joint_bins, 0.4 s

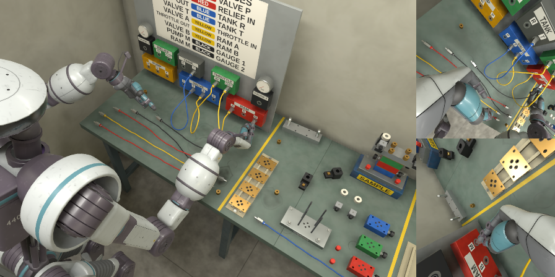R joints 33 5 4 103 1 -65 151, 822 -303 901, 97 21 -10, 0 -44 -90, 0, tips 22 60 150, 36 61 155, 8 57 150. L joints 48 41 -28 123 71 -85 123, 589 61 1023, -7 -94 -34, -40 -29 87, 16, tips 22 -32 153, 23 -83 155, 9 -54 93. Torso joints 501. Base. Camera -68 -651 2067, 50 32 -80, 56 -83 2

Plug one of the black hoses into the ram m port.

131 126 134 125 141 125 129 0 126 116 134 130 134 131 129 133 131 128 128 128 128 128 128 128 34 128 128 128 128 128 128 128 128 128 128 128 128 128
